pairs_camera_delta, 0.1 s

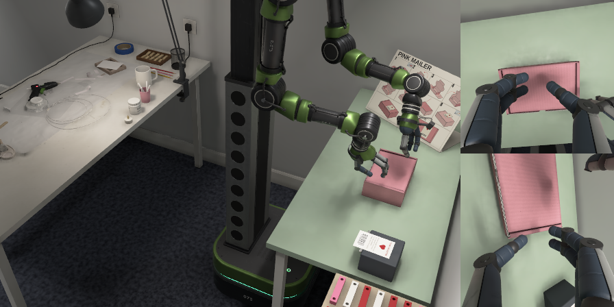R 519 68 1774, 57 64 52, 74 -13 -66, 33, tips 0 -24 145, 12 26 146, -12 26 146. L 649 -12 1798, 20 84 50, -63 50 -60, 28, tips 0 24 146, 12 -22 147, -12 -22 147. Base. Camera 2052, 0 -80 -60

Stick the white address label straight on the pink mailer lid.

R: position x=-36 y=+44 z=-52 rotation rx=-2.0 ry=+9.3 rz=-12.3 grip=+3 thumb thumb_x=+0 thumb_y=-3 thumb_z=+1 index index_x=+0 index_y=+0 index_z=+1 middle middle_x=+0 middle_y=+0 middle_z=+1 | L: position x=-3 y=+0 z=-4 rotation rx=+0.4 ry=+0.9 rz=+0.4 grip=+1 thumb thumb_x=+0 thumb_y=+0 thumb_z=+0 index index_x=+0 index_y=+0 index_z=+0 middle middle_x=+0 middle_y=+0 middle_z=+0 | base forward=+0 left=+0 turn_left=+0.0
